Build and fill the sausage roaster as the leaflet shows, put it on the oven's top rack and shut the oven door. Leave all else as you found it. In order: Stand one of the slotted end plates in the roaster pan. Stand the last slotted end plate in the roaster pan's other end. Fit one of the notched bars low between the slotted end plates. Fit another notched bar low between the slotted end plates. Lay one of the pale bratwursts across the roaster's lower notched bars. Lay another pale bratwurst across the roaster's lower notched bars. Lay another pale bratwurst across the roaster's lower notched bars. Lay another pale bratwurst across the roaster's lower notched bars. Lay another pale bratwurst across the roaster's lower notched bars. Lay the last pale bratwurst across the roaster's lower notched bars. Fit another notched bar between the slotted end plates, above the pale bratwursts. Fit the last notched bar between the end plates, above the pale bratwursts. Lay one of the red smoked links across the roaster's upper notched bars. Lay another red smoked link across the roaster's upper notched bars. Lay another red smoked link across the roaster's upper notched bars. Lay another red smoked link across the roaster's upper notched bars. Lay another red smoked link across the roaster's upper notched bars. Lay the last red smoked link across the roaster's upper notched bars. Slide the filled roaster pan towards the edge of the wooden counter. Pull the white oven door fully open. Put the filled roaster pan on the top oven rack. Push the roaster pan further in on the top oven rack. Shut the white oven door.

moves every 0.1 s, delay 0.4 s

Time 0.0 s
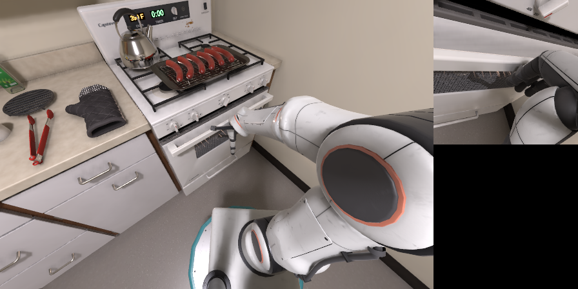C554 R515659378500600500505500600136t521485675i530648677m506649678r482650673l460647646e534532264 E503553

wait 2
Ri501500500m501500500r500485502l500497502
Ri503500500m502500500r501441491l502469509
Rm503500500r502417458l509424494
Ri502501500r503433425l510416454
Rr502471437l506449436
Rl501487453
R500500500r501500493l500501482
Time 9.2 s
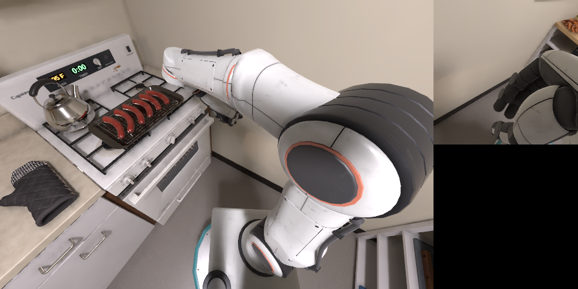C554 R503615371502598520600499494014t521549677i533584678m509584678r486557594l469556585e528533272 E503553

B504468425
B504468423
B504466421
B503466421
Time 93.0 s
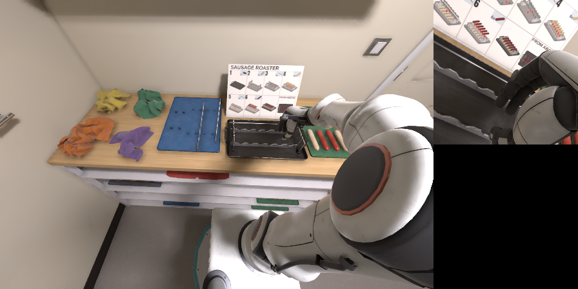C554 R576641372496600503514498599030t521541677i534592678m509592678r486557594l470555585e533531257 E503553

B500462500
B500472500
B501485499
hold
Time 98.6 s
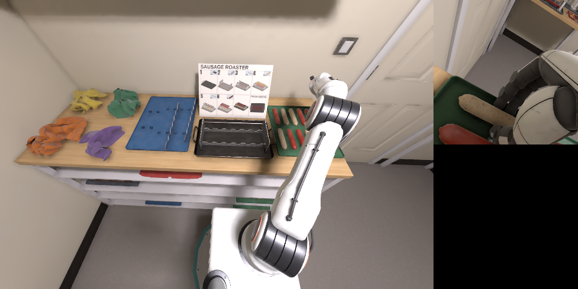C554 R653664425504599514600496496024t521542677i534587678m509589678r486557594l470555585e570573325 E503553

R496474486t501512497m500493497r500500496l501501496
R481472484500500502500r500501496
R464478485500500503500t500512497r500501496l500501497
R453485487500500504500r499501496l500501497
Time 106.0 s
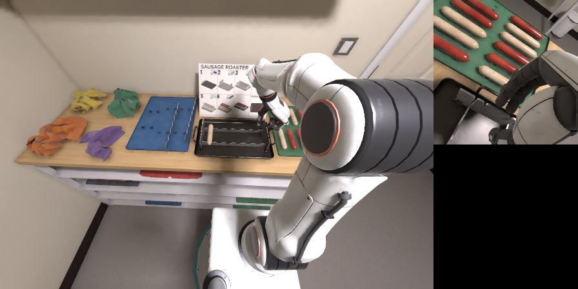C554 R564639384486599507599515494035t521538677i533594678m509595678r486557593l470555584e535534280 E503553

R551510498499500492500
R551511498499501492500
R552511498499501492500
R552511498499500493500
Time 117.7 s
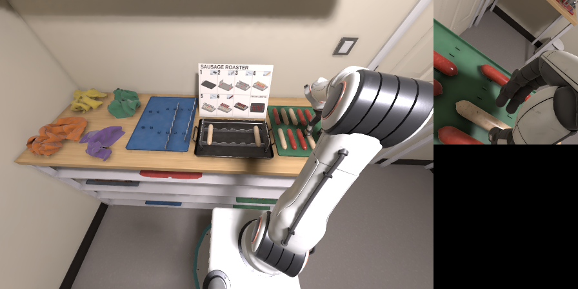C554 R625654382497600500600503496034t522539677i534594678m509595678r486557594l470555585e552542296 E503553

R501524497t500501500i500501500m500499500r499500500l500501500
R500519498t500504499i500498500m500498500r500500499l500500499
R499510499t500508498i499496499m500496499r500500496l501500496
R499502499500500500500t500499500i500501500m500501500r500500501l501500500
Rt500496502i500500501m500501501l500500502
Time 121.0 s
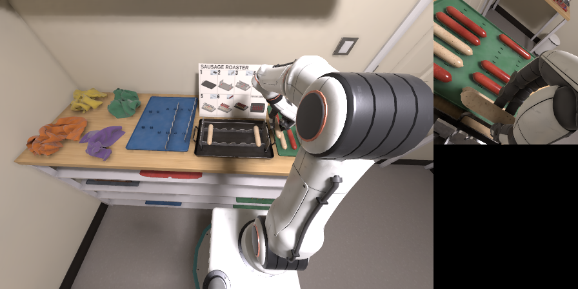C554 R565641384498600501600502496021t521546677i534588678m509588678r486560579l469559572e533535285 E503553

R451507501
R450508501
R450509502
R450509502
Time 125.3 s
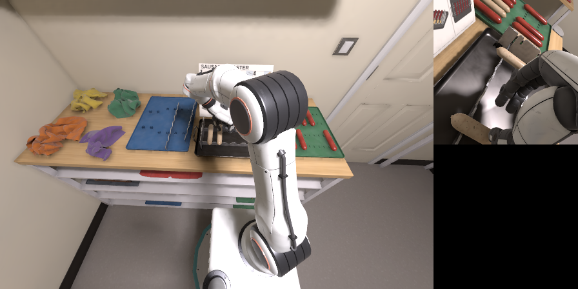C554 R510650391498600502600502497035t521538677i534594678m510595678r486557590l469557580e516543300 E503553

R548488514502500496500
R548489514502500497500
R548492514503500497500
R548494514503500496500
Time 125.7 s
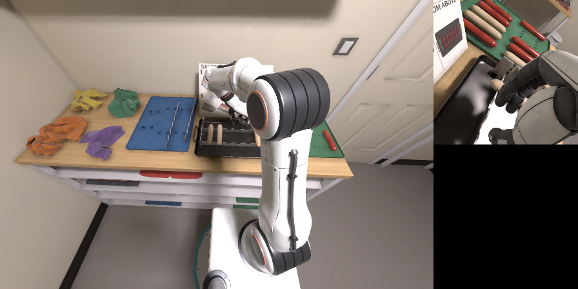C554 R531645398502600503600498496035t521538677i534594678m510595678r486557593l470555584e523542300 E503553

R549496515502500496500
R548499515502500496500
R548503514503501496500
R549505515503500497500
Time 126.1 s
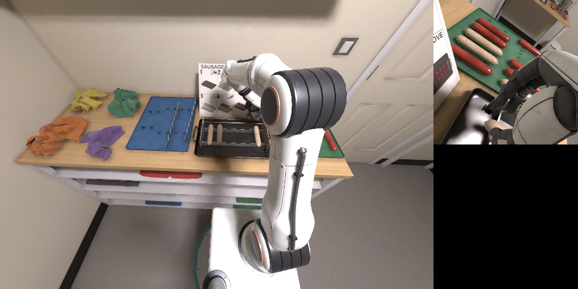C554 R553642405506600506600495496035t521538677i534594678m510595678r486557594l470556584e529542301 E503553

R547508514503500497500
R547510514503500496500
R546512514503500496500
R547513515503500497500
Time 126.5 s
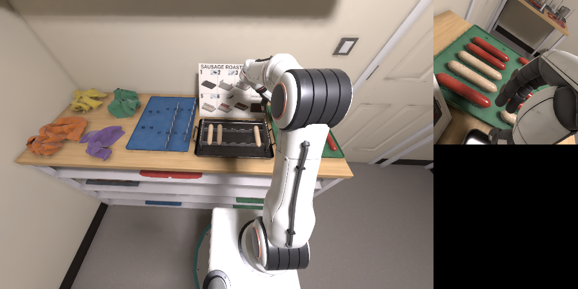C554 R574643411509599508600491496035t521538677i534594678m510595678r486557594l470556584e535545306 E503553

R546512514502500497500
R544512514502500496500
R538510512503500496500
R529508509
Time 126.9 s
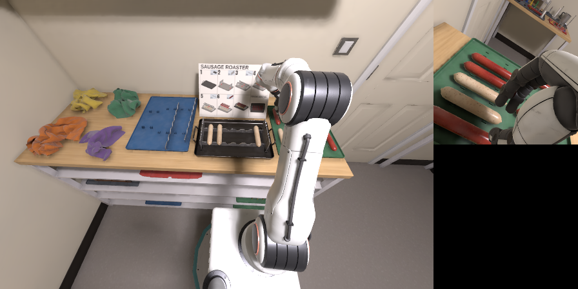C554 R596648418513599511599487496035t521538677i534594678m510595678r486557594l470556584e542550313 E503553

R516504505
hold
hold
R499498499501500499500
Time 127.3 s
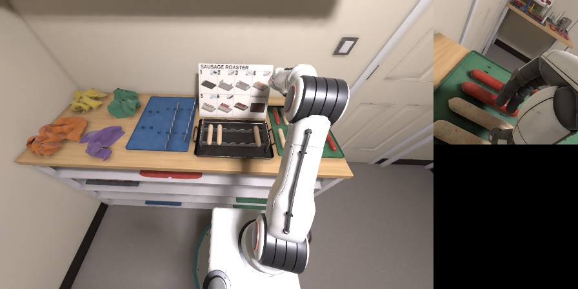C554 R613653423517598512599484495035t521538677i534594678m510595678r486557594l470556584e548556319 E503553

R500499499
hold
hold
hold
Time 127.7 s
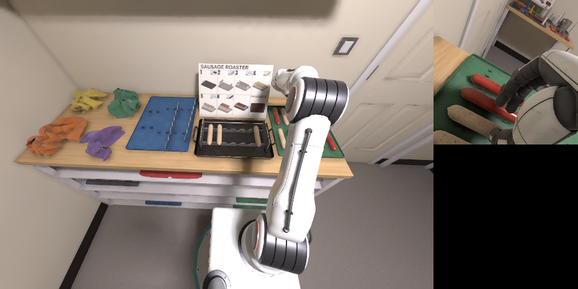C554 R614653424518598513598483495035t521538677i534594678m510595678r486557594l470556584e548557319 E503553

R499499499
R498499499
hold
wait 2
R500512500t500501500m499499500
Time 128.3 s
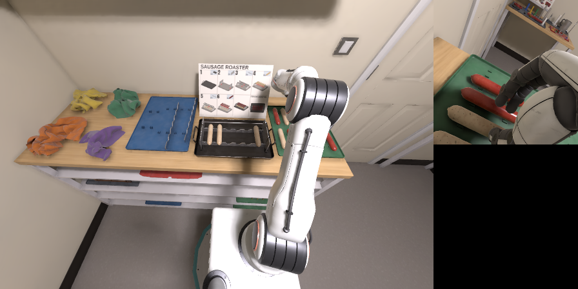C554 R614653424518598513598483495035t521538677i534594678m510595678r486557594l470556584e548556319 E503553

R499523502t500505499i499498500m499498500r500500499
R500525505t500503500r500500501
R500519506t500502500r501500500
R500511503t500506499i500497499m500497499r500500498l500500498
Rt500499500i500499500m500499500r499500500l500500501
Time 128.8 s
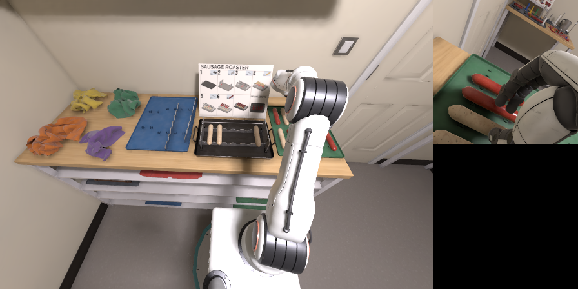C554 R614657424518598513598483495034t521539677i534594678m509595678r486557594l470556584e548559321 E503553

Rt500503499i500498499m500498499r500500499l500500499
Rt501507498i500496499m500497499r500500496l501501497
Rt501510498i500495499m500496499
Rr500500496l501501496
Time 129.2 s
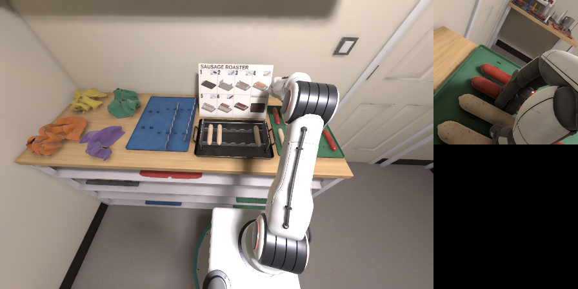C554 R614664427518597513598483495025t521544676i533591677m509591677r486557593l470556583e549562324 E503553

R500500500i499496499m500496499r500500496l501501497
Rt501509498i499495499m500495499r500501496l501501497
R500500501r500501496l500501497
Rr500501496l500501497
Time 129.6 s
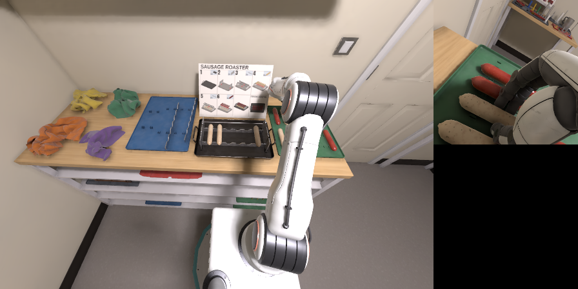C554 R614664427518597513598482495022t522547676i534589677m509590677r486557589l470557580e549562324 E503553

R500500500
R500500500i499495499m500495498r500501497l500501497
R500497500
R500486493r499502498
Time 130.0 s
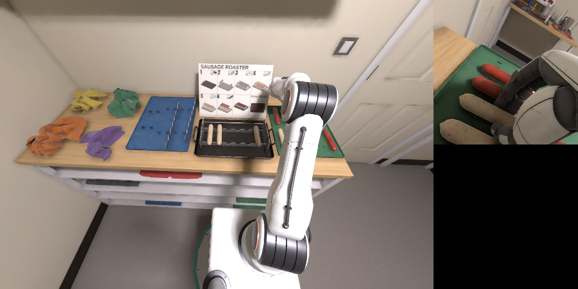C554 R614664427518597513598483495021t522547676i533589677m509590677r486558584l470558576e549562324 E503553

R497474486
R483470481500500501500
R467474481500500502500t500510497i500494498m500494498r500502499
R458478482500500502500
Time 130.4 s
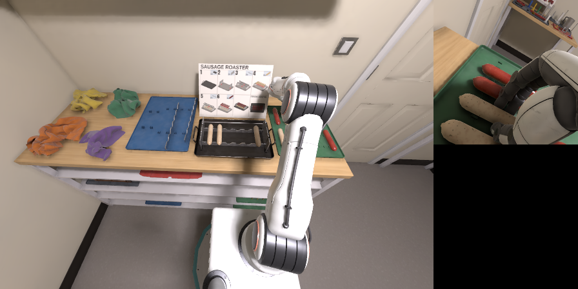C554 R613663427518598513598483495021t522547676i533589678m509589677r486559581l469559573e549561323 E503553

R453480481499500502500
R452481482499500503500
R453482482499501503500
R452483481499500503500
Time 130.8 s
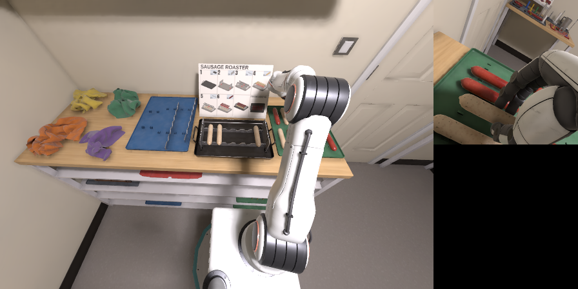C554 R604652420516598514599484495021t522547676i534588678m509589677r486561580l469559573e543550313 E503553

R451485481499500504500
R451488482499500504500
R451492482499500503500
R450497481499500503500
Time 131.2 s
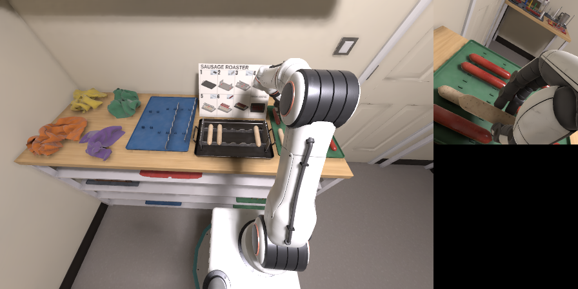C554 R583644412514598514599487495021t521546676i534588677m509589677r486561580l469559573e536543303 E503553

R450500481499500504500
R450503481499500504500
R451506481499500503500
R451509481499499503500t502511497i499496499
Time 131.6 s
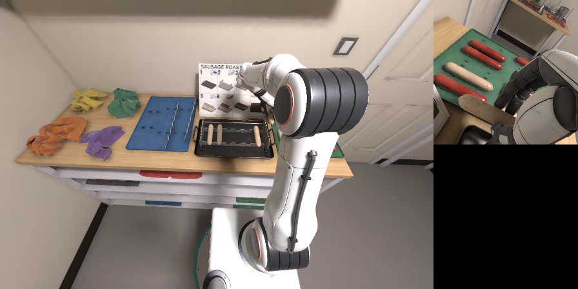C554 R558640403510598515599491495021t521546676i534588677m509589677r486561580l469559573e530540296 E503553

R451512481500499504500
R452513482500500504500
R453512482499500504500
R460510485
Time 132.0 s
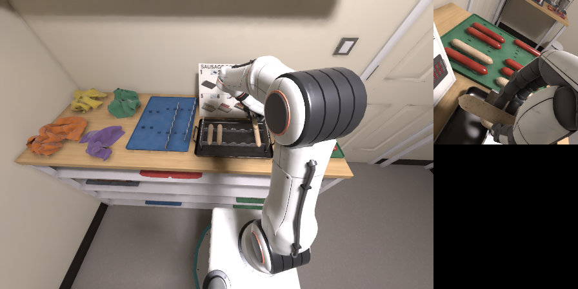C554 R539642396507599514600494495021t521546676i534588677m509589677r486561580l469559573e525538292 E503553

R469508487499500503500
R483505493
R495501497
hold
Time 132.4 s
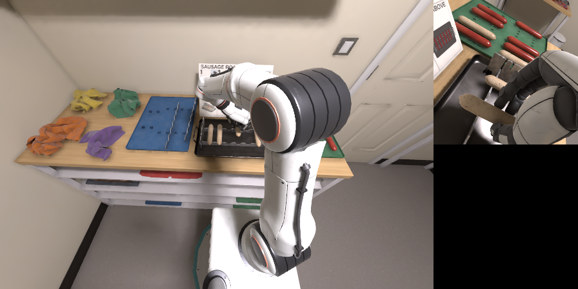C554 R516648388503599515600498495021t522546676i534588678m509589677r486561580l469559573e520539291 E503553

hold
hold
hold
hold
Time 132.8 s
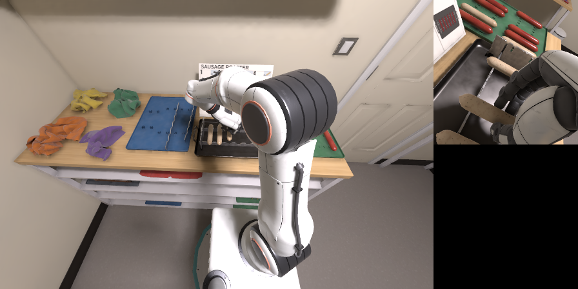C554 R511649386501599514600499495021t522546676i534588678m509589677r486561580l469559573e518539292 E503553

hold
R502511499501499500500
R502523499
R501524499501500500500
R501518499501500500500
R501509499
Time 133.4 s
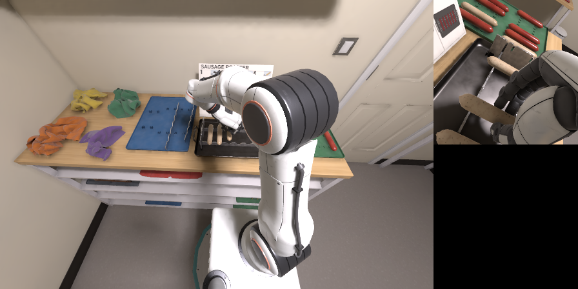C554 R511650387501599514600500495021t522546676i534588678m509589677r486561580l469559573e518539292 E503553

hold
hold
Rt500508498i499496499m499497499
Rt500503500i500499500m500499500
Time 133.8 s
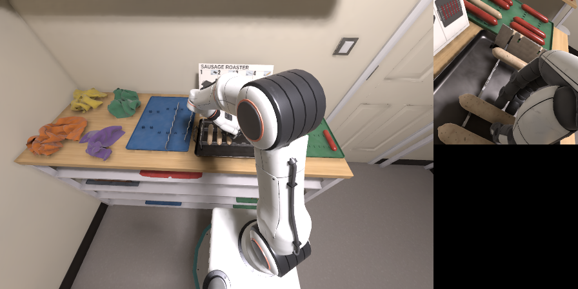C554 R511660386501599515600500496021t522546676i534588678m509589677r486561580l469559573e516541295 E503553

R501498499t500499500i500501500m500501500
Rt500499500i500501500
R501498500t500499500i500502500m500502500
R502496500t500498500i500503500m500502500
R506485500t500497500i500503500m500503500
R513475502
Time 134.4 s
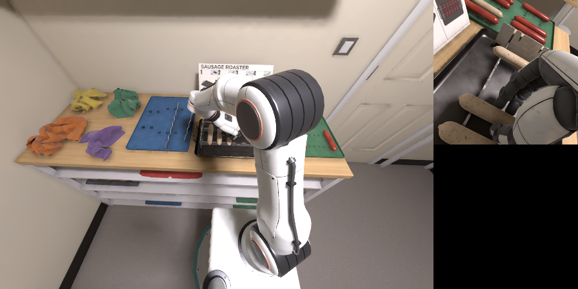C554 R511659386501599515600500496024t522545676i534589678m509590678r486561580l469559573e517541295 E503553

R527474508t500498500r500498503l500498503
R540481515t500498500i500501500m500501500r500496505l501496504
R545484518t500498500r500497509l501498507
R546484518i500501500r500500506
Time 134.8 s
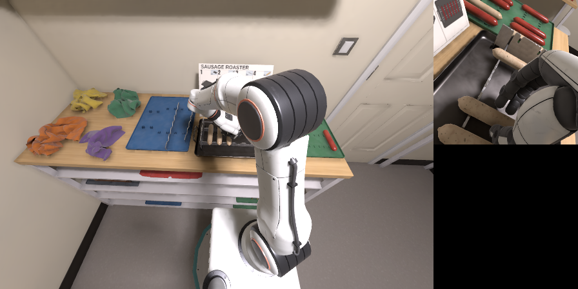C554 R513655387501599515600500496029t522542676i534592678m509593677r486561580l469559573e519539292 E503553

R546484519r500500504l500500503
R547485519t500499500r500500503l500500502
R547489519r500499504l500500502
R547492519l501500502
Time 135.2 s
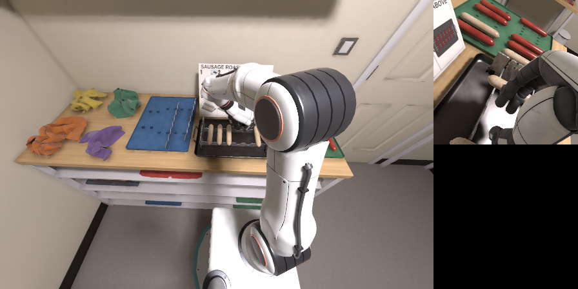C554 R530647394500599515600501496033t522540676i534594678m509594678r486557587l470556579e525538292 E503553

R548496520r500500503l501500502
R548500520l501500502
R547504519
R547508519l500499501
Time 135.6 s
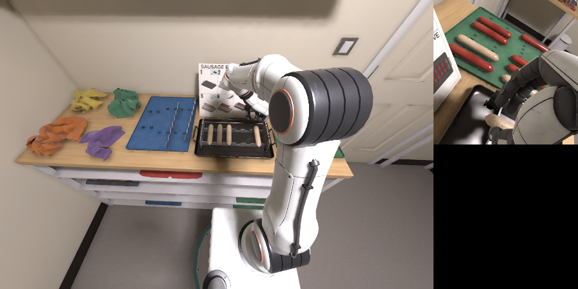C554 R550641402500599515600501496034t521539676i534594678m509594678r486557592l469556582e530539295 E503553

R545512519
R545516519500500499500
R545518518
R542518517
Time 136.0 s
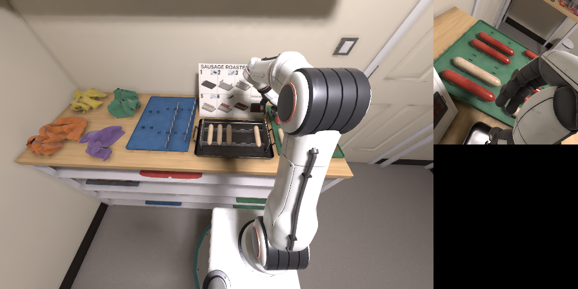C554 R572642411500599514600501496034t521539676i534594678m509594678r486557594l470556584e536543302 E503553

R536516515502501499500
R529513512
R515506506
R504501501501500499500
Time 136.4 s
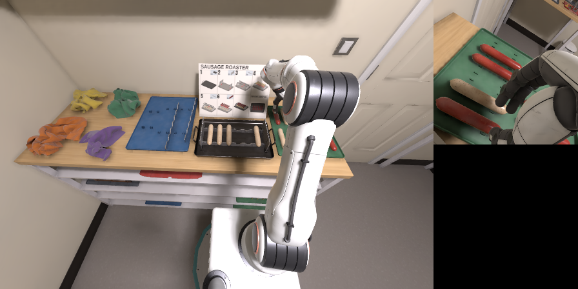C554 R591649419500599513600501496034t521539676i534594678m509594678r486557594l470555584e544550312 E503553

hold
hold
hold
hold
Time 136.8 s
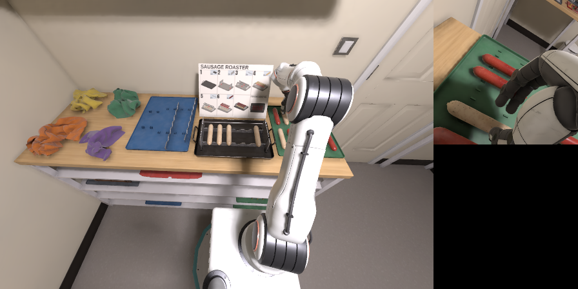C554 R602654424500599514600500496034t521539676i534594678m509594678r486557594l470555584e547554316 E503553

R499500499
hold
R499500499
hold
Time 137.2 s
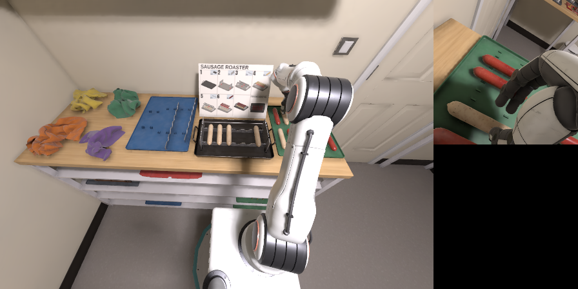C554 R602654424501599514600500496034t521539676i534594678m509594678r486557594l470555584e547554316 E503553

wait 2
R500510503t500501500
R500522507t500505499i500498499m500498499r500500498l500501499
R500525508t500501500i500500501m499500500r500500499l501500500
R500518506t500504499i500498500m500498500r500500498l501500499
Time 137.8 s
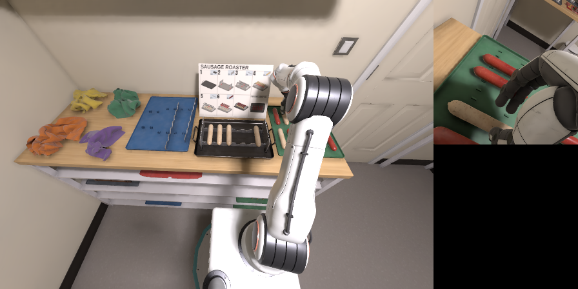C554 R601654424501599514600500496034t521539676i534594678m509594678r486557594l470555584e547554316 E503553

R500509503t501507498i499496499m500496499r500500496l501501496
Rt500499500i500499499m500501500r500500501l500500501
R500499499t500501500i500498500m500501500r500500501l500500501
Rt500506499i500497499m500498499r499501497l500501498
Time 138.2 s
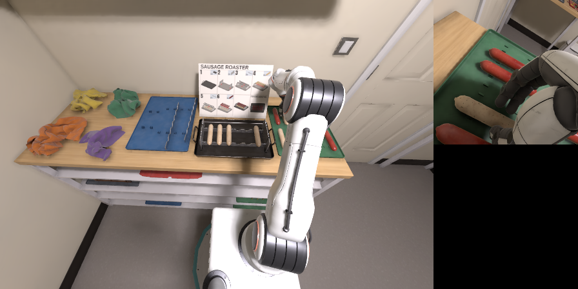C554 R601663427501599514600500496031t522541676i534594678m509593677r486557593l470555584e548559321 E503553

Rt501509498i499495499m500496499r500500496l501501496
Rr500500496l501501496
Rm500498500r500501496l501501497
R501498499t500504500i500497500r500501496l500501497
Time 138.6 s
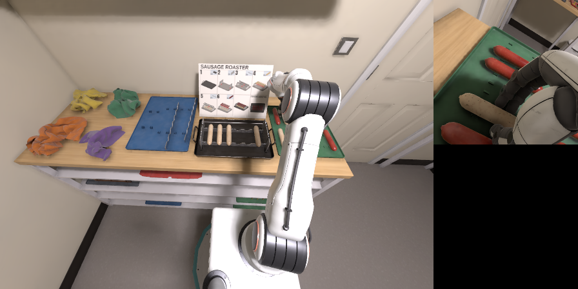C554 R601664428501599514600500496027t522544675i533590677m509593677r486557593l470556583e548559322 E503553

Rt500503500m500499500r500501496l500501497
Rt500501500i500499500m500501500r500501496l500501497
Rt500501500r499501497l500501497
Rt500499500i500501500r499501499l500499500
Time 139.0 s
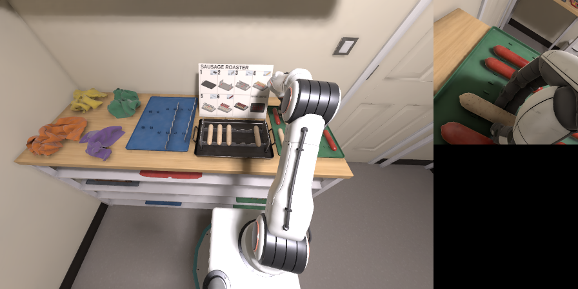C554 R601664428501599514600500496023t522546675i533590677m509590677r486558586l470558578e548559322 E503553

Rt500503499i500499500m500499500r500500502l501499502
Rt501507498i500496499m500497499r500501501l501499501
R500499500t501509498r500501499l500501499
Rt501510498i499495499m500496499r499501497l500501498
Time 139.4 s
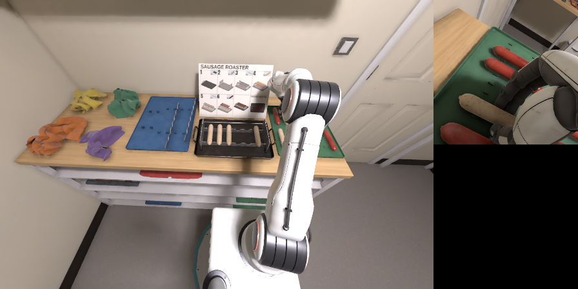C554 R601664428501599514600500496025t521544676i533589678m509591677r486559582l469559574e548559322 E503553

R500499500r499501497l500501498
R500499501i499494499l500501498
Rm500495499r500501498
R500499501t501510498
